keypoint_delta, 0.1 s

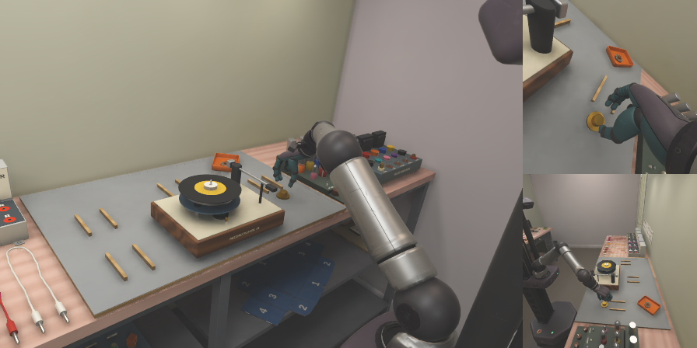R 143 563 1219, 0 100 0, -67 0 74, 40, tips 15 19 124, 24 74 125, 6 75 125, -10 41 66, -22 39 60. Base. Camera 637, 4 41 91, 99 -11 0

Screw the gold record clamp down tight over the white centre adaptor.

R501523499496501504503501498t500500500i500500500m500500500r499500500l500500499
